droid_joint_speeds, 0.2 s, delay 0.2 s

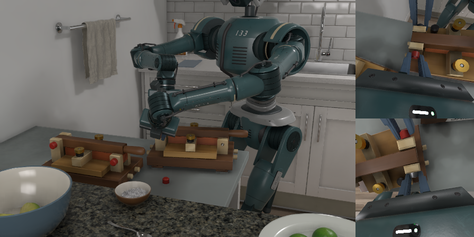R joints 78 13 -83 94 -109 83 33, 452 55 103, 16 19 -97, 74 -67 -1, 20. L joints 81 32 -93 58 135 -84 61, 520 131 102, -34 -65 -68, -72 65 -25, 19. Torso joints 407. Base. Camera 1114 1145 543, -52 -79 -31, -83 55 -1

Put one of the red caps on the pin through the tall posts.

[0.00, 0.00, 0.00, 0.00, 0.00, 0.00, 0.00, 0.86, 0.00, 0.01, 0.00, 0.03, 0.00, 0.02, 0.01, 0.99, 0.000, 0.000, 0.000, 0.00]
